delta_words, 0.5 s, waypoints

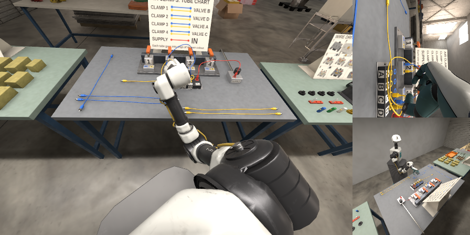R 28 380 536, 43 69 59, -69 -16 70, 13, tips 17 27 107, 17 67 108, 6 43 74, -10 40 66, -21 39 60. Base. Camera 504, 5 82 58, 100 -6 0

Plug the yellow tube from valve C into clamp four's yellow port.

R left 90 up 18 near 60 tipnear 17 cw 11 tipleft 27 open 1t499500500i500500500m500501500r500500500l500500500 B500500500
